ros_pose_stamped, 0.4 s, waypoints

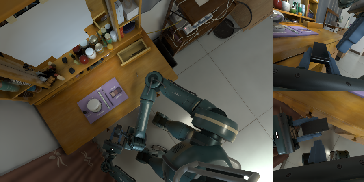R 352 13 34, 31 4 -95, 13 -99 0, 0. L 400 18 -2, 13 -99 -2, -99 -13 1, 33. Base. Camera 358 -130 1097, 4 -10 -99, -91 -43 1
right_pose: {position: {x: 0.3516, y: 0.0125, z: 0.0335}, orientation: {x: -0.985, y: -0.062, z: -0.158, w: 0.012}}
right_gripper: {position: 0.0000}
left_pose: {position: {x: 0.3997, y: 0.0179, z: -0.0022}, orientation: {x: 0.537, y: -0.468, z: 0.526, w: 0.464}}
left_gripper: {position: 0.0332}
base: {forward: 0.0000, left: 0.0000, turn_left: 0.000}

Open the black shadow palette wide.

left_pose: {position: {x: 0.4103, y: 0.0148, z: -0.0024}, orientation: {x: 0.537, y: -0.468, z: 0.526, w: 0.464}}
left_gripper: {position: 0.0000}
